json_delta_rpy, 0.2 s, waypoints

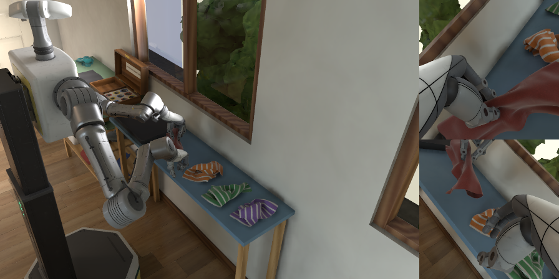R 414 -292 102, 3 2 -100, 93 37 3, 34, tips 15 26 134, 26 75 136, 7 76 135, -11 44 71. L 566 -72 103, 4 -2 -100, -90 44 -5, 3, tips 16 -33 135, 25 -52 135, 6 -53 135, -11 -47 60. Base. Camera -284 -1373 1137, 52 65 -56, 79 -61 3

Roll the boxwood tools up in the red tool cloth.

{"right": {"position": {"x": -0.2, "y": 0.1, "z": -0.1}, "thumb": {"thumb_x": -0.2, "thumb_y": -0.6, "thumb_z": 0.0}, "index": {"index_x": -0.2, "index_y": 0.4, "index_z": -0.1}, "middle": {"middle_x": -0.1, "middle_y": -0.5, "middle_z": 0.4}, "ring": {"ring_x": 0.0, "ring_y": 0.0, "ring_z": 0.1}}, "left": {"position": {"x": 3.1, "y": -4.9, "z": 1.1}, "rotation": {"roll": 0.0, "pitch": 0.1, "yaw": -6.5}, "grip": 0.00, "thumb": {"thumb_x": 1.9, "thumb_y": -14.5, "thumb_z": -3.3}, "index": {"index_x": -1.9, "index_y": 5.7, "index_z": -2.5}, "middle": {"middle_x": -0.1, "middle_y": 4.3, "middle_z": -2.2}, "ring": {"ring_x": 0.0, "ring_y": 0.0, "ring_z": -0.1}}}
